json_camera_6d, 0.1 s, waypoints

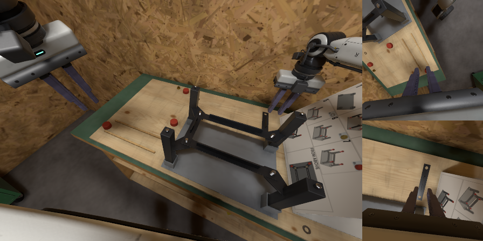R 406 -44 567, 0 66 75, 94 25 -22, 28. L -251 -51 353, -2 47 88, -68 64 -36, 22. Base. Head 9 49. Camera 506, 0 -66 -75
{"right": {"position": [0.406, -0.044, 0.567], "rotation": [0.335, -0.712, 0.617, 0.942, 0.250, -0.223], "gripper": 0.028}, "left": {"position": [-0.251, -0.051, 0.353], "rotation": [0.731, 0.609, -0.308, -0.682, 0.636, -0.360], "gripper": 0.022}, "base": [0.000, 0.000, 0.000], "head": [0.155, 0.853]}

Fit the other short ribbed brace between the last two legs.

{"right": {"position": [0.407, -0.024, 0.599], "rotation": [0.400, -0.692, 0.601, 0.916, 0.299, -0.265], "gripper": 0.028}, "left": {"position": [-0.288, -0.057, 0.343], "rotation": [0.799, 0.545, -0.255, -0.601, 0.701, -0.384], "gripper": 0.022}, "base": [0.000, 0.000, 0.000], "head": [0.155, 0.853]}
